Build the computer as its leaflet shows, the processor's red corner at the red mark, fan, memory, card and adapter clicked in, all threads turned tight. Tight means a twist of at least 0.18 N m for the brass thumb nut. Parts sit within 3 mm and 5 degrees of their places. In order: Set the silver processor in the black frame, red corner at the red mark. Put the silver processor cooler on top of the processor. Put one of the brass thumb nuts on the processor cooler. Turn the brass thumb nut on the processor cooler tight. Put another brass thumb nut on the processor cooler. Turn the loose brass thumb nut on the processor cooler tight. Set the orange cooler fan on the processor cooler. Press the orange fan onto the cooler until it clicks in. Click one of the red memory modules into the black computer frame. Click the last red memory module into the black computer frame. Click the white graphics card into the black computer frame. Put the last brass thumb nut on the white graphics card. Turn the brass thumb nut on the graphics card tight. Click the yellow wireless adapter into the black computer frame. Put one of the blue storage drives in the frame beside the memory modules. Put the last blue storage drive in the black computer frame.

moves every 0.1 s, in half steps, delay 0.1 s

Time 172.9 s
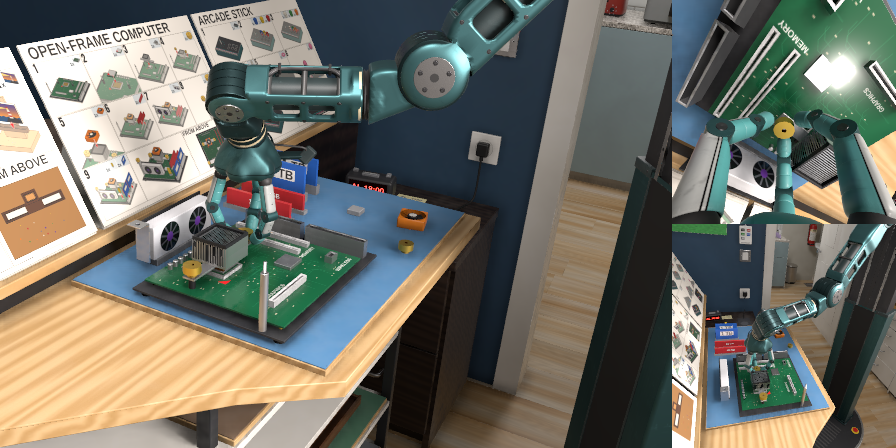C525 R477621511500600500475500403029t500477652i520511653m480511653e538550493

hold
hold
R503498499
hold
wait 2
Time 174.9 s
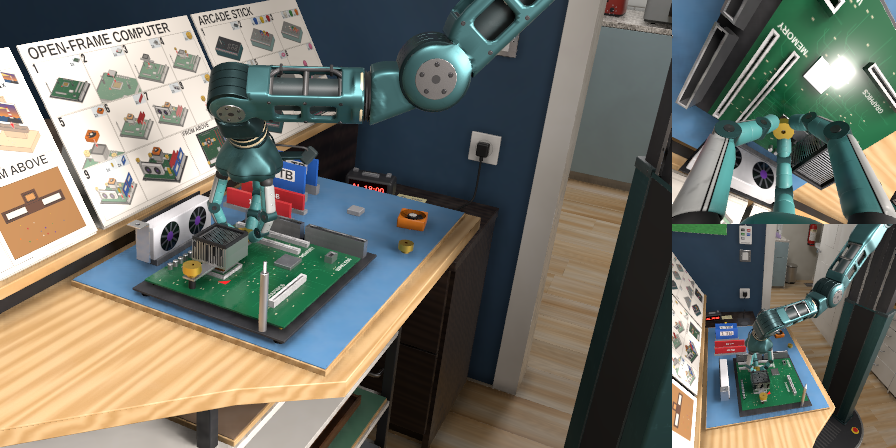C525 R477621511500600500475500403018t500484652i513508652m482510652e538551493

R498498499500512500500
R498498499500536500500
R498498499500552500500
R498498499500556500500
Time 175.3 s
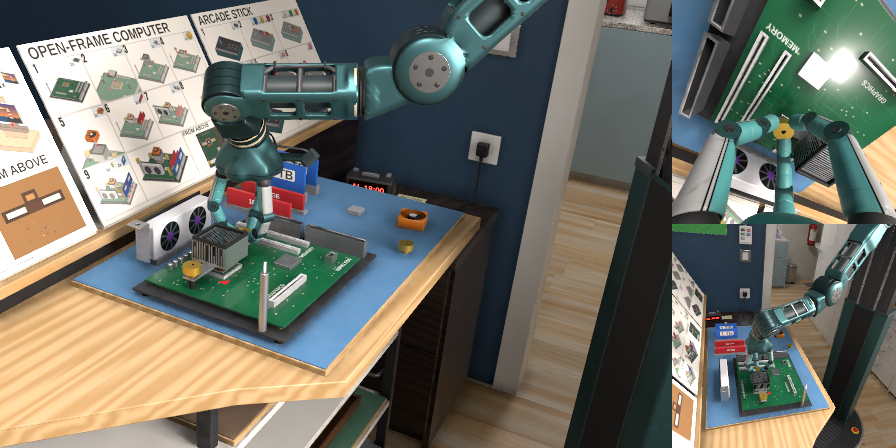C525 R477621511500600500460500409018t500484652i513508652m482510652e536549494

R499498502500546500500
R499496502
hold
R499498502500502500500
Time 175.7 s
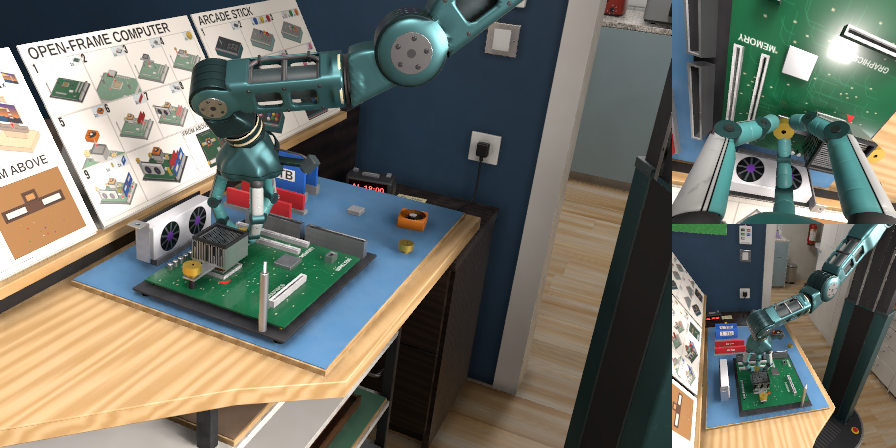C525 R477621511500600500438500421018t500484652i514508652m482510652e530543495

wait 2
Rt500512494i484491490m517491491
Rt500499500i499500500m501500500
Ri501500500m499500500
Rt500499500i501501500m499501500
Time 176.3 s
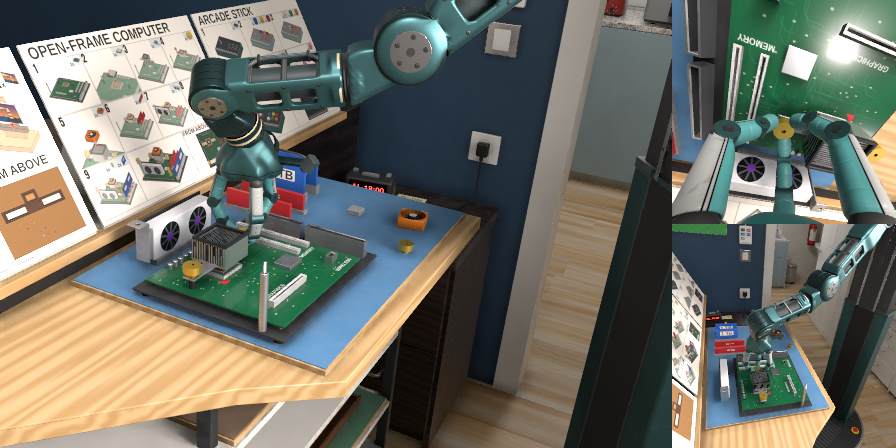C525 R477621511499600500438499422021t500483652i515509652m481511652e530543495

Rt500499499i501500499m499501499
Rt500499499
Rt500499500i500500499m499501500
Rt500499500
Rm500500501
Rm502499500
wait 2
